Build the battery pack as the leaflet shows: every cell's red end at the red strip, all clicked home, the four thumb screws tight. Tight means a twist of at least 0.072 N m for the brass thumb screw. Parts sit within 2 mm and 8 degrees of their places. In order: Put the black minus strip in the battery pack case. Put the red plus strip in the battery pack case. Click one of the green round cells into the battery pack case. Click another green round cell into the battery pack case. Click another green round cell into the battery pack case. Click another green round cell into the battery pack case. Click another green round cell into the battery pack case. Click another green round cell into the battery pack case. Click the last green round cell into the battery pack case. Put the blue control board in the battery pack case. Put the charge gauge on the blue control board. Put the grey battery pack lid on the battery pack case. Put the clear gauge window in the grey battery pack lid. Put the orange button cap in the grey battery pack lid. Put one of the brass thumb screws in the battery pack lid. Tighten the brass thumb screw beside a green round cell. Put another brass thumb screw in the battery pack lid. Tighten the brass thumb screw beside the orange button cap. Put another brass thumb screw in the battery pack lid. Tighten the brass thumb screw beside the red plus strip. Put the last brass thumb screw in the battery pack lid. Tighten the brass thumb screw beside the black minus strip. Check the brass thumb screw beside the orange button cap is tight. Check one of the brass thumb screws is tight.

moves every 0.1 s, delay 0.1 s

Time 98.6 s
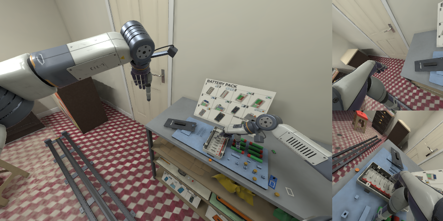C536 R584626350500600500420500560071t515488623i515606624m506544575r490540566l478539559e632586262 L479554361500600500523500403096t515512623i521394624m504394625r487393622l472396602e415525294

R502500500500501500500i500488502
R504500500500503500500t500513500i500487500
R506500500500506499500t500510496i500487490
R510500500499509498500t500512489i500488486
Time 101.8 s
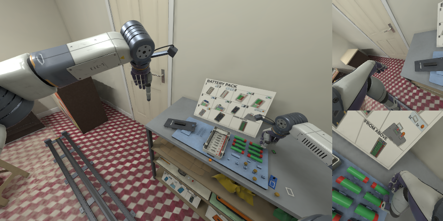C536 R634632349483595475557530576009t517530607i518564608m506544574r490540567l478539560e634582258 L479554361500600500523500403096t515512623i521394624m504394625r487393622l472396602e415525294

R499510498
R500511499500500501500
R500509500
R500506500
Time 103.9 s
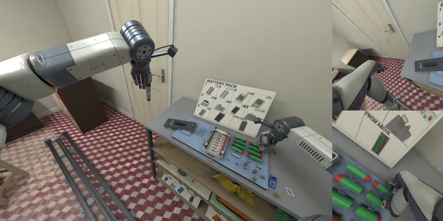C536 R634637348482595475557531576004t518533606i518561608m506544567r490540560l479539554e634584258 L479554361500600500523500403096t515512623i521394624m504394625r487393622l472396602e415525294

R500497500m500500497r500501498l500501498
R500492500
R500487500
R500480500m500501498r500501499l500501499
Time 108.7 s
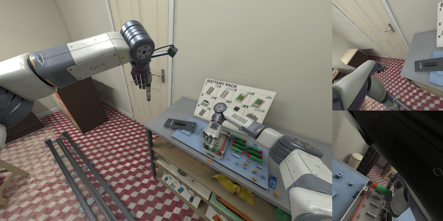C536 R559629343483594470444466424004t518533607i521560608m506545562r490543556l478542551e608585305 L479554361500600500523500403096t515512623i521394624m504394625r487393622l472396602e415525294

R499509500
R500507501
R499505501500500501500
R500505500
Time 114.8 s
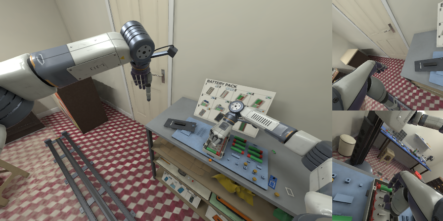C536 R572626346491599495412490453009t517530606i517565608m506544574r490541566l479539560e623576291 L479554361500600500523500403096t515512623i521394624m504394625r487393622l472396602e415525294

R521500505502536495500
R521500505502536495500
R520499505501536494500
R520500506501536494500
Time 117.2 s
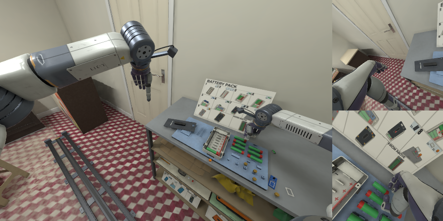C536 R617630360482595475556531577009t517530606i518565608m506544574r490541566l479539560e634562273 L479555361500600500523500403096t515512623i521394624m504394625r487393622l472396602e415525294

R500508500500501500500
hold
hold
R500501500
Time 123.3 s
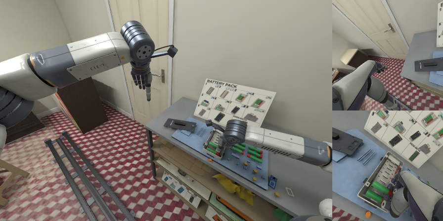C536 R571631342485598489559518579005t518532606i518561608m506545563r490543556l478542551e631568279 L479554361500600500523500403096t515512623i521394624m504394625r487393622l472396602e415525294

R500507500
R500506500
R500505500
R499504500
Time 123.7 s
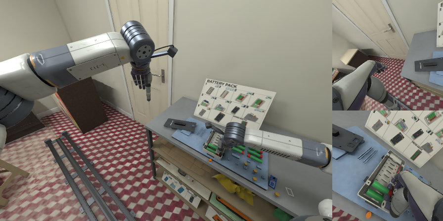C536 R571633342485598489558518579005t518532606i518561608m506545563r490543556l478542551e631569279 L479554361500600500523500403096t515512623i521394624m504394625r487393622l472396602e415525294

hold
R500501500
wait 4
Rt500505498i501494497
Rt500500501i500499500
Rt500498500i500502500
Rt500496501i500503500
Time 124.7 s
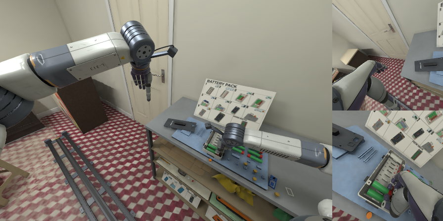C536 R571634342485598489558518579005t518532607i518561608m506545563r490543556l478542551e631569279 L479554361500600500523500403096t515512623i521394624m504394625r487393622l472396602e415525294

hold
Rt500498500
R500500499t500498500
R500499499
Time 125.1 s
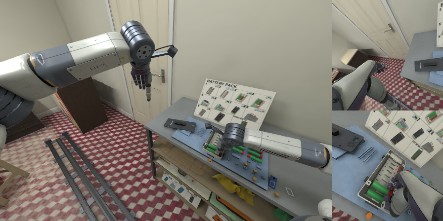C536 R571634342485598489558518579009t518530606i518563608m506545563r490543556l478542551e631569279 L479554361500600500523500403096t515512623i521394624m504394625r487393622l472396602e415525294

R500496500t500498501
R500492501t500498501
R498491505500500499500t500500501i500501500m500499504r500498502l500499501
R496494511498500497500t500501500m500500506r500498506l501498505
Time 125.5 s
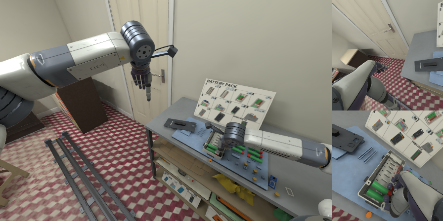C536 R571632342485598489558518579010t518528607i518564608m506545563r490542556l478542551e631569279 L479554361500600500523500403096t515512623i521394624m504394625r487393622l472396602e415525294

R495499514497500496500m500500506r500500505l500498504
R495502513m500500506r500500503l501498504
R497505508499500498500m500499505r500500502l501498503
R499507503m500499504r500500502l501499503
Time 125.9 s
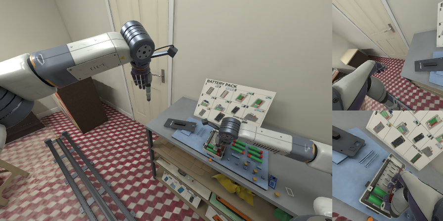C536 R569631346489598486559518579010t518529607i518564608m506544571r490541561l478539556e628574284 L479555361500600500523500403096t515512623i521394624m504394625r487393622l472396602e415525293

R500508500r500500502
R500509500r500500502
R501510500r500500502l500501501
hold
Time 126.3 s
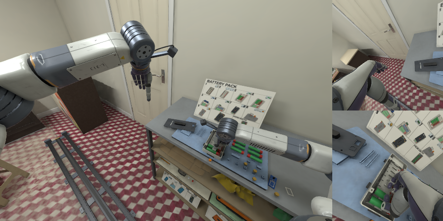C536 R569633347489599487559517579008t517530605i518564608m506543574r490541564l479539558e627575285 L479554361500600500523500403096t515512623i521394624m504394625r487393622l472396602e415525294

Rt500499502r500499501
R500505500
Rt500498503
hold
Rt501498504
hold
Rt501497504
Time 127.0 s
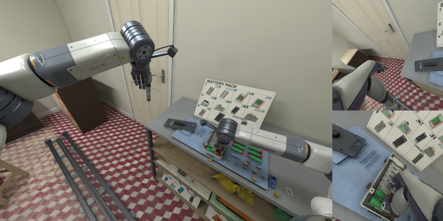C536 R569634348489599487559517579007t517531605i518564608m506543574r490540565l478539559e627575285 L479554361500600500523500403096t515512623i521394624m504394625r487393622l472396602e415525294

Rt501497504
hold
Rt501496504
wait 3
R500505498
R500503498t502495504
R501498499499500500500
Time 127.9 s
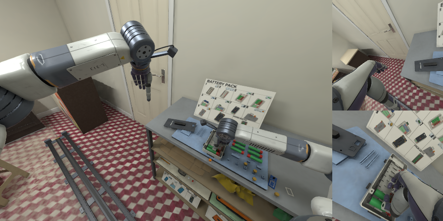C536 R569633348489599487559517579008t518531606i518564608m506543574r490540565l478539559e627575285 L479554361500600500523500403096t515512623i521394624m504394625r487393622l472396602e415525294

R503492499
R510486500499500500500
R519482502499500501500t499500499
R532485505498501502500t499503497
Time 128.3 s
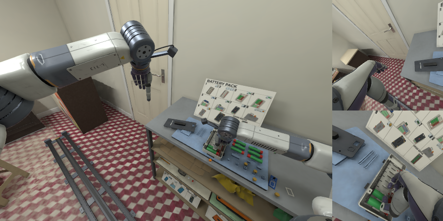C536 R572630347489598485559518579012t519526610i518564608m506543574r490540565l478539559e629571283 L479554361500600500523500403096t515512623i521394624m504394625r487393622l472396602e415525294

R543491506497500502500l500500501
R553497507496500503500r500500501
R559499508496500503500
R560501508496500503500
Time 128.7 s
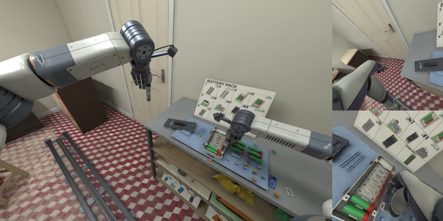C536 R589626350486597481558524578009t518529607i518564608m506543574r490540566l478539560e634562274 L479554361500600500523500403096t515512623i521394624m504394625r487393622l472396602e415525294

R556502508496500503500
R546506506
R535510504498500502500
R520513502
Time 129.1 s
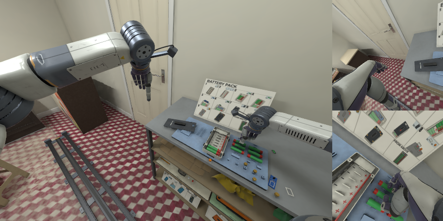C536 R609628352482596476557530576009t518529607i518564608m506543574r490540566l478539560e635557269 L479554361500600500523500403096t515512623i521394624m504394625r487393622l472396602e415525294

R510511502
R502508501
R501504500
hold
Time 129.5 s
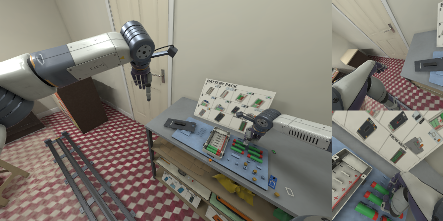C536 R613632353481595475557531576009t518529607i518564608m506543574r490540566l478539560e635557269 L479554361500600500523500403096t515512623i521394624m504394625r487393622l472396602e415525294

hold
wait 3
R500501500
R499503500
R499507500
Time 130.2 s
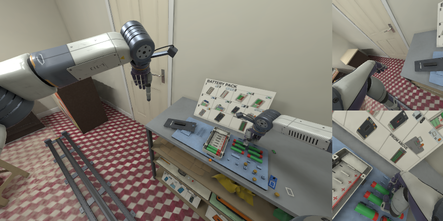C536 R613633353482595476557531576009t518529607i518564608m506543574r490540566l478539560e635557269 L479554361500600500523500403096t515512623i521394624m504394625r487393622l472396602e415525294

R499510500499501500500
R500511499
R500510500
R500506500
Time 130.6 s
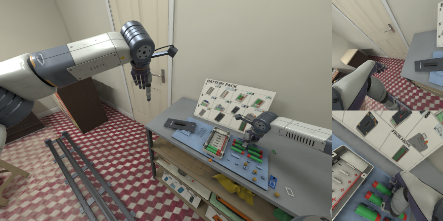C536 R613636353481595475558531575009t518529607i518564608m506543574r490540566l478539560e635559270 L479554361500600500523500403096t515512623i521394624m504394625r487393622l472396602e415525294

R500503500
Ri499500500
hold
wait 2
Rt499505499i500495500
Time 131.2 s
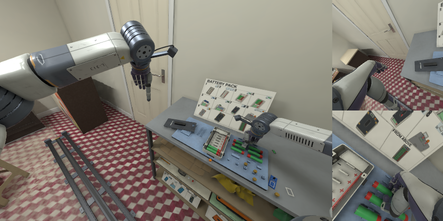C536 R613636353482595475558531576009t518529607i518564608m506543574r490540566l478539560e635559270 L479554361500600500523500403096t515512623i521394624m504394625r487393622l472396602e415525294

hold
Ri501495500
Rt500500499i500498499
Rt501505498i501494497m500500498r500501498l501500498
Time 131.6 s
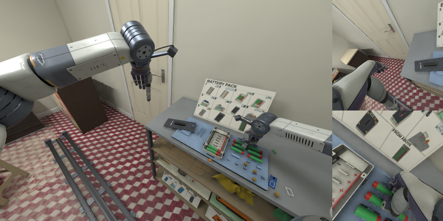C536 R613636353482595475558531576005t517532607i518561608m506543574r490540566l478539560e635559271 L479554361500600500523500403096t515512623i521394624m504394625r487393622l472396602e415525294

Rt501509495i502490494m500500497r500500497
Rt501511494i502489494m500500497r500500497l501500497
Rt501512494m500500497r500500497
Rm500500497r500500497l501500497
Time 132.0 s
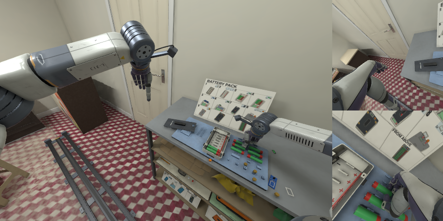C536 R613637353482595475558531576005t517532606i518561608m507543571r490540563l479539557e635559271 L479554361500600500523500403096t515512623i521394624m504394625r487393622l472396602e415525294

Ri502488494m500500497r500500497
Rm500500497r500500497l500500498
Rm500500497r500501497l500500498
R499501500
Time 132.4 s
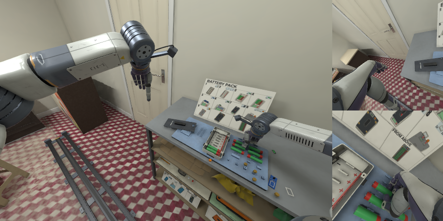C536 R613637353482595475558531576005t517532607i518560608m507543567r490540559l479540554e635559270 L479554361500600500523500403096t515512623i521394624m504394625r487393622l472396602e415525294

R499499500i502489494m500500497r500501498l500501498
R499496500
R500490500
R500483500m500501499r500501499l500501499
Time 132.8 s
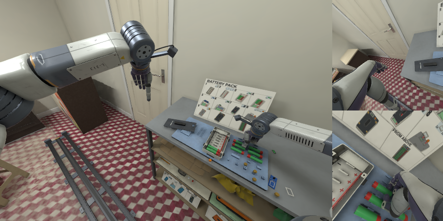C536 R612635353481595475558531575005t518532607i518560608m507543564r490541558l478540552e635558270 L479554361500600500523500403096t515512623i521394624m504394625r487393622l472396602e415525294

R500476500
R499474500501498500500
R497475500501495500500t501513493m500501499r499501499l500501499
R494482500502489499500
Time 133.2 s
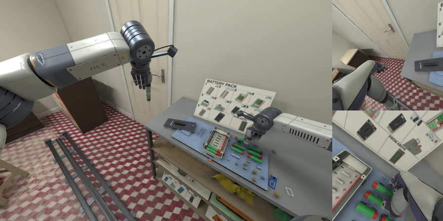C536 R612627353482595476557530577005t518532607i518560608m507544563r490542557l478541551e636555268 L479554361500600500523500403096t515512623i521394624m504394625r487393622l472396602e415525294

R490489500503483499500
R487495500504476498500
R484498499504471499500
R482500499505468499500
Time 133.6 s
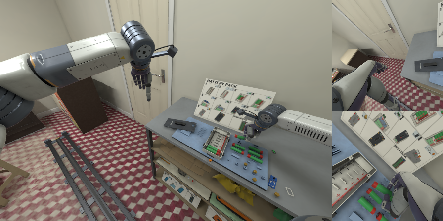C536 R608623353492597476531526592005t518532607i518560608m507545562r490542556l478542551e636553266 L479554361500600500523500403096t515512623i521394624m504394625r487393622l472396602e415525294

R481500499506466500500
R481500499507465500500
R480500498507465501500
R481500498506465502500e501499496
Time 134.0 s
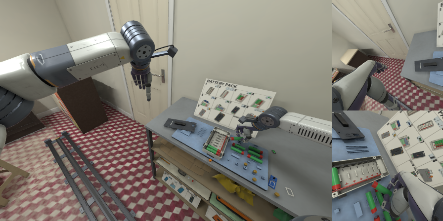C536 R601623352501598482492518598005t518532607i518560608m507545562r490542556l478542551e637550264 L479554361500600500523500403096t515512623i521394624m504394625r487393622l472396602e415525294

R482499499506465503500e501503498
R482499500506465504500
R482500499505465504500
R482501499505465504500
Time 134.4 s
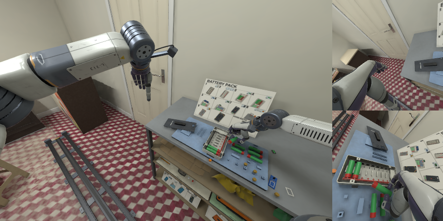C536 R594623352504600491447510585005t518532607i518560608m507545562r490542556l478542551e637552264 L479554361500600500523500403096t515512623i521394624m504394625r487393622l472396602e415525294

R483500499504464505500
R483500499503464506500
R482500499503464506500
R482500500502465506500
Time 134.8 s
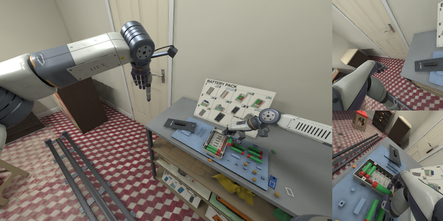C536 R586623352499600497411500546005t517532607i518560608m507545562r490542556l478542551e635558270 L479555361500600500523500403096t515512623i521394624m504394625r487393622l472396602e415525294

R483500500502465506500
R483500500501464507500
R483500500500464507500
R482500501499465506500
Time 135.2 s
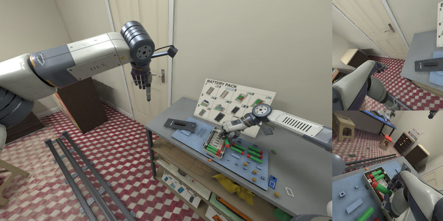C536 R580623352492600498400492506005t517532607i518560608m507545562r490542556l478542551e631567280 L479555361500600500523500403096t515512623i521394624m504394625r487393622l472396602e415525294

R482501501498465505500
R482500501497465505500
R482500501497465505500
R483501501496466505500e468513537
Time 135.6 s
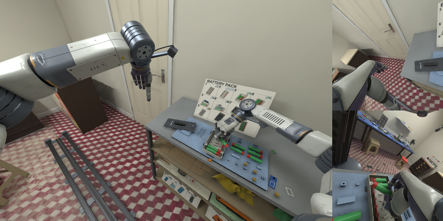C536 R573623352487599490410484460005t517532607i518560608m507545562r490542556l478542551e621576295 L479555361500600500523500403096t515512623i521394624m504394625r487393622l472396602e415525294

R484502501496468504500
R486505501496473502500
R488510501497479501500
R492513500498486501500e483503515
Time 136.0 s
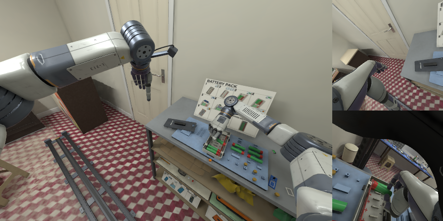C536 R567624352487597480434477429005t517532607i518560608m507545562r490542556l478542551e609580306 L479554361500600500523500403096t515512623i521394624m504394625r487393622l472396602e415525294

R496512500499493501500e491499509
R499509500500497500500e497497504
R500505500
R500502500
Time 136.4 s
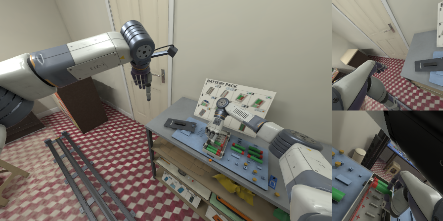C536 R566628352489597478441475423005t517532607i518560608m507545562r490542556l478542551e606579309 L479554361500600500523500403096t515512623i521394624m504394625r487393622l472396602e415525294

hold
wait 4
R500501500
R499503500
R498506500500501500500
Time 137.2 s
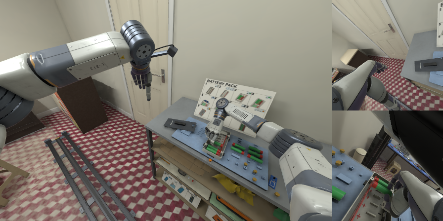C536 R566629352489597478441476423005t517532607i518560608m507545562r490542556l478542551e606579309 L479554361500600500523500403096t515512623i521394624m504394625r487393622l472396602e415525294

R498508501
R499507501
R499506501500501500500
R499505500
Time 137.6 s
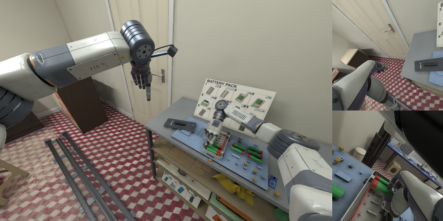C536 R565632352489597478440476424005t517532607i518560608m507545562r490542556l478542551e606581309 L479554361500600500523500403096t515512623i521394624m504394625r487393622l472396602e415525294

R500505500
R500503500
R500502500
hold
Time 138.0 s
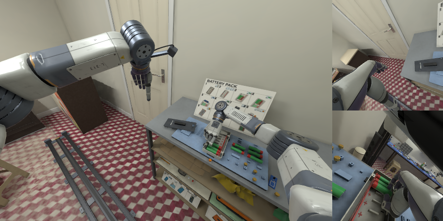C536 R565633352488597478440476424005t517532607i518560608m507545562r490542556l478542551e605581309 L479554361500600500523500403096t515512623i521394624m504394625r487393622l472396602e415525294

hold
hold
Rt501507497i501494498
Rt500501500i500499500
Rt500498500i500502500
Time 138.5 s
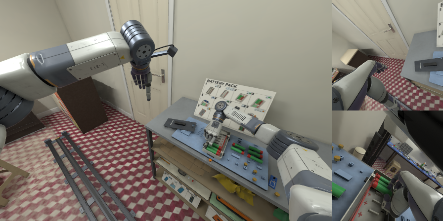C536 R565633352488597478440476424005t517532607i518560608m507545562r490542556l478542551e605581309 L479554361500600500523500403096t515512623i521394624m504394625r487393622l472396602e415525294

Rt500497501i500503500
Rt500497500
Rt500499500i500502500m500500501r500500501l500500501
Rm500499505r500500503l501498503
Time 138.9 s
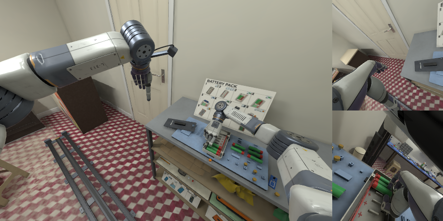C536 R565633352488597478440476424010t517529607i518563608m507545562r490542556l478542551e605581309 L479554361500600500523500403096t515512623i521394624m504394625r487393622l472396602e415525294

R500498500m500498507r500499503l501497504
R501495500m500498508r500498507l500499503
R502491500m500500506l500500502
R505491500502500500500m500501504r500500504l500500502
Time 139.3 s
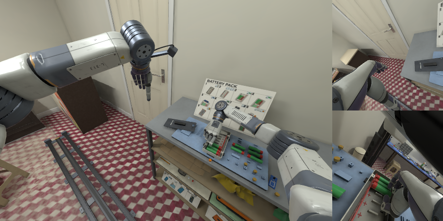C536 R565631352489597478440476424009t517529607i518564608m507543571r490540563l478540555e606581308 L479554361500600500523500403096t515512623i521394624m504394625r487393622l472396602e415525294

R510495500505500499500m500501503r500500502
R514499500506500499500r500500502l500500502
R514502500506499500500l501500502
R509505500
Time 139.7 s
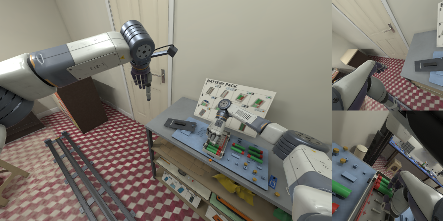C536 R570630352489598485440481422009t517529607i518564608m507544574r490540566l478540558e610579306 L479554361500600500523500403096t515512623i521394624m504394625r487393622l472396602e415525294

R504507500502500500500l501500501
R502508501l500500501
R501509501t500501499
R501510501i499501501
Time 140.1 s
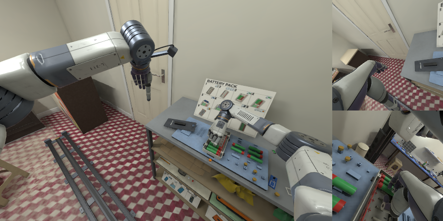C536 R571632353489598486440483422009t517529607i518563606m507544574r490540566l478540559e610580305 L479554361500600500523500403096t515512623i521394624m504394625r487393622l472396602e416525294

Ri499502502l501499501
R501506500
Ri499502503
hold
